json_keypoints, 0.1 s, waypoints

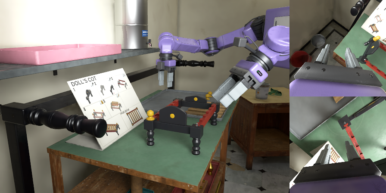R 540 -326 955, 1 0 -100, -52 85 -1, 48. L 542 258 1027, 70 -10 -71, -14 -99 0, 50. Base. Camera 877 875 1204, -18 -95 -25, -98 19 -1
{"right": {"points": [539.0, -325.3, 1074.6, 558.1, -354.8, 954.9, 522.7, -296.5, 954.3]}, "left": {"points": [458.3, 270.0, 1112.3, 537.2, 223.2, 1027.3, 546.9, 292.8, 1027.1]}, "base": [0.0, 0.0, 0.000]}

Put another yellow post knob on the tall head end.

{"right": {"points": [462.0, -394.2, 1061.4, 486.9, -418.3, 941.5, 438.2, -370.5, 941.2]}, "left": {"points": [458.4, 270.2, 1112.6, 537.3, 223.9, 1027.4, 547.0, 293.5, 1027.5]}}
